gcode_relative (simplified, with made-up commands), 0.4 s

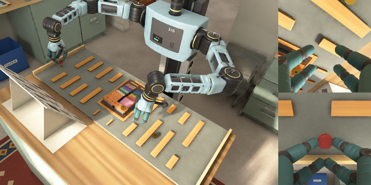R 514 -446 78, 0 -8 -100, 100 1 0, 18, tips 18 -16 131, 19 19 131, -19 6 127, -19 -7 127. L 543 168 96, 13 -20 -97, 83 56 0, 31, tips 19 24 131, 19 -23 131, -19 -23 131, -19 23 131. Base. Camera 1045 509 862, -58 -40 -71, -62 78 6

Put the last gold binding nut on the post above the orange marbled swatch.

T1 G91 G1 X-0.1 Y0.7 Z0.4 A0.0 B0.0 C0.0 S3.5
T2 G91 G1 X-5.2 Y48.6 Z-18.8 A-0.2 B-0.1 C-14.0 S32.1
